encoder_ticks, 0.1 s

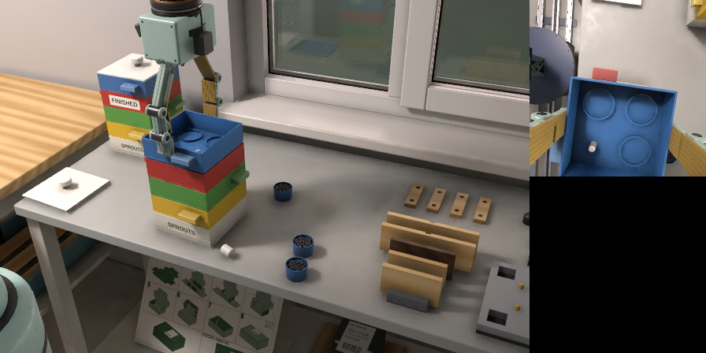R joints 13 16 131 1 33 80, 531 -110 210, 0 1 -100, 100 -5 0, 139. Torso joints 37. Base. Camera -321 -714 739, 76 39 -52, 44 -90 -3
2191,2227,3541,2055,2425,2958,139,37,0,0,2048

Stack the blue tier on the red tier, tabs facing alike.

2191,2229,3543,2054,2421,2959,135,37,0,0,2048
